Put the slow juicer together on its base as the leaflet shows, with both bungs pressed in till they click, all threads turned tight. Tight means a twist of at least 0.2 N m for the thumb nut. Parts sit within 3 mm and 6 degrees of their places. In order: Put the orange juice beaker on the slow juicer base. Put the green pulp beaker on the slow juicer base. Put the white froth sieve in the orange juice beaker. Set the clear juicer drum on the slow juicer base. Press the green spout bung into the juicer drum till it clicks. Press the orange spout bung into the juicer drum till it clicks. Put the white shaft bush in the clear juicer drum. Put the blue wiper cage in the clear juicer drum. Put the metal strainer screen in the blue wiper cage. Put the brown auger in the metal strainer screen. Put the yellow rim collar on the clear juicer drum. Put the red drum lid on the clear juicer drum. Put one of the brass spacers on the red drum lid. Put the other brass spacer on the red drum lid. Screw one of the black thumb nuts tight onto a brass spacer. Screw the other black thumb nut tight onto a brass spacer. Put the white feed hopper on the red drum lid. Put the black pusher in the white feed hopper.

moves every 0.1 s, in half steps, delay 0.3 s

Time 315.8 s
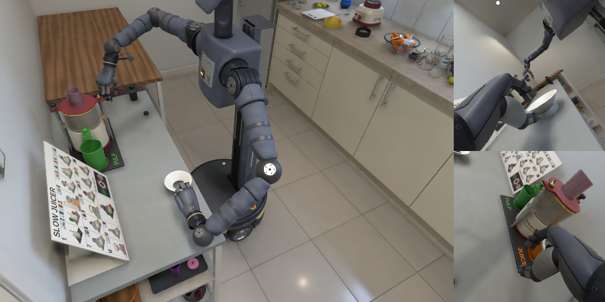C544 R371704552499600500481500402042t515518625i523575626m507576625r490540566l479539560e412641644 L468727427464559572527581447030t515476624i523431626m506431625r490460566l479461560e543685420

R556548527500460500500
R559548532500462500500
R559546538500462500500
R558546545500464500500
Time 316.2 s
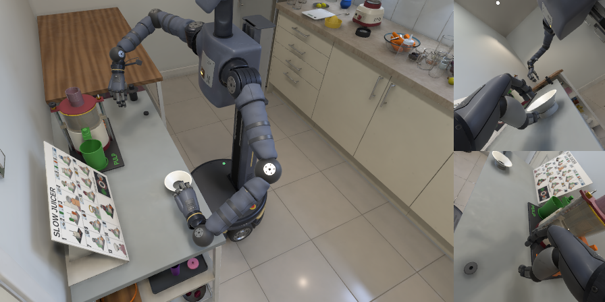C544 R382715556500600501511501401042t515518625i523575626m507576625r490540566l479539560e414644646 L468727427464559572527581447030t515476624i523431626m506431625r490460566l479461560e543685420

R551542544500470500500
R538530534500478500500
R522518521499486498500
R508508510
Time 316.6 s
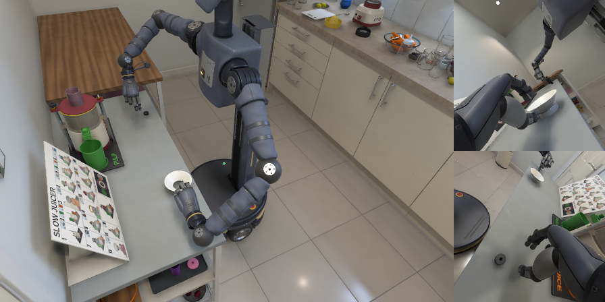C544 R395725565500600500537500407042t515518625i523575626m507576625r490540566l479539560e418645650 L468727427464559572527581447030t515476624i523431626m506431625r490460566l479461560e543685420

hold
hold
hold
hold
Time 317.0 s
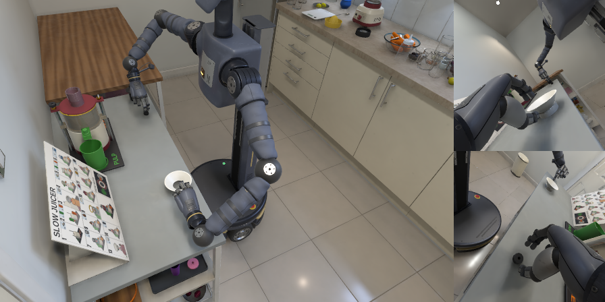C544 R399729569500600500545500411042t515518625i523575626m507576625r490540566l479539560e420646651 L468727427464559572527581447030t515476624i523431626m506431625r490460566l479461560e543685420

hold
R499498498
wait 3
R503522501
R503542503501500502500
R502548504
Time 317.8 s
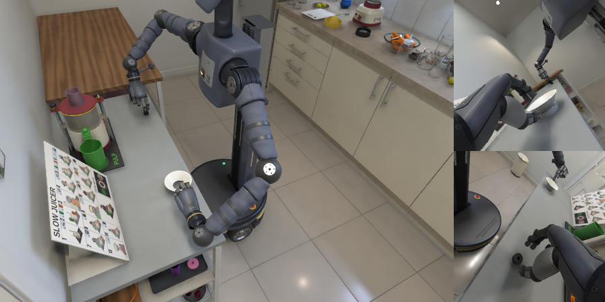C544 R399728569500600500545500411042t515518625i523575626m507576625r490540566l479539560e419646651 L468727427464559572527581447030t515476624i523431626m506431625r490460566l479461560e543685420

R500542500
R500524500
hold
R500500500
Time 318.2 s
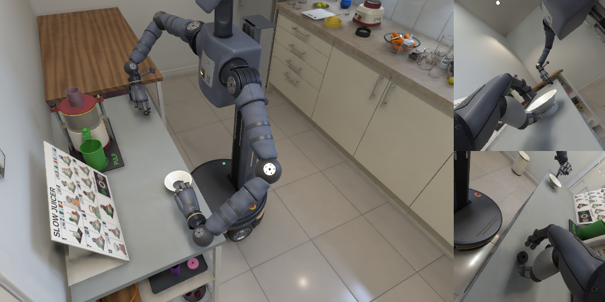C544 R399737569500600500545500411042t515518625i523575626m507576625r490540566l479539560e417649648 L468727427464559572527581447030t515476624i523431626m506431625r490460566l479461560e543685420

hold
Rt500504500i500495500m500496500
Rt500505500i500494500m500495500
Rt500505500i500494500m500495500
Rt500505500i500494500m500495500
